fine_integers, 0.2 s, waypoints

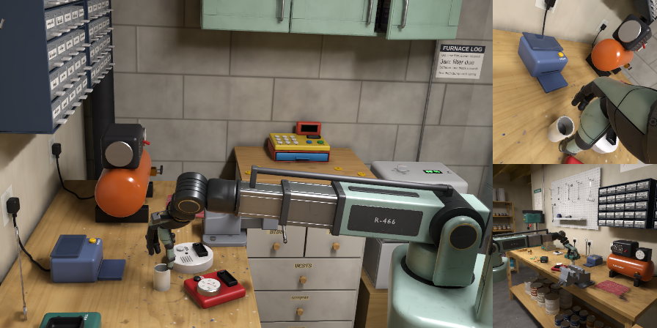R 689 96 87, 0 0 -100, 77 -64 0, 66, tips 15 5 125, 23 86 126, 6 86 125, -10 41 66. Camera 228 1160 738, 23 -92 -33, -97 -26 5
68905,9591,8670,-28452,-13251,5,6560,1527,550,12481,2348,8648,12560,596,8573,12536,-1011,4056,6633

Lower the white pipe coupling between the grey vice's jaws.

68853,9793,5070,-28471,-13395,55,5512,1527,850,12481,2346,8021,12560,595,7792,12538,-1010,4056,6643
